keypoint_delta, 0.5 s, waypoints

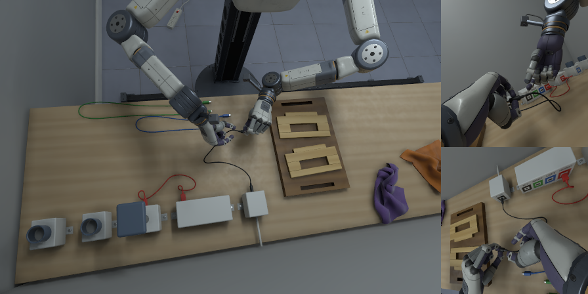R 136 773 294, 81 49 32, -9 64 -76, 8, tips 15 30 124, 15 63 125, 7 44 74, -10 40 66, -22 39 59. L 187 797 297, -43 60 -67, 8 77 64, 1, tips 18 -35 106, 19 -56 108, 7 -45 63, -10 -43 56, -22 -41 51. Base. Camera 907, 12 95 29, 99 -13 0

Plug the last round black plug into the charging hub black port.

R503504502501495504501501498t500501500i500500500m500500500r500500500l500500499 L500500500500497497501504503t501497499i501503499m500501502r500501501l501500500 B500500500
